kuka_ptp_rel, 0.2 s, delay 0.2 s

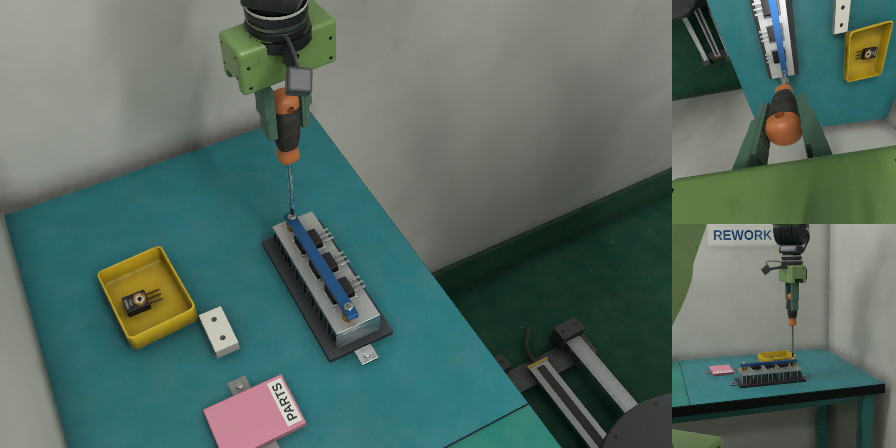R joints 4 29 106 0 45 44, 790 -55 222, 0 0 -100, 75 66 0, 31. Torso joints 599. Base. Camera 625 533 769, 12 -64 -76, -99 -17 -1

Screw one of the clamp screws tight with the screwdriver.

PTP_REL {A1 0.07, A2 0.00, A3 0.01, A4 0.01, A5 0.00, A6 -17.54}
GRIP(1.3)
